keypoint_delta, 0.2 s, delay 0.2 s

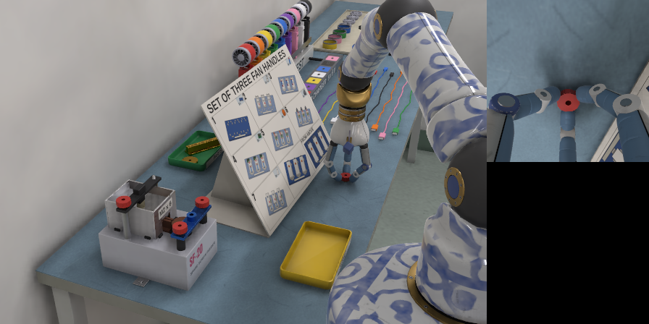R 243 695 1187, 1 100 0, -75 1 66, 21, tips 0 -18 146, 16 10 146, -17 9 147. Base. Camera 714, 0 49 87, 100 0 0

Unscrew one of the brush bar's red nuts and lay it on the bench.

R500500500497501503504501497t500499499i500501500m499500500 B500500500
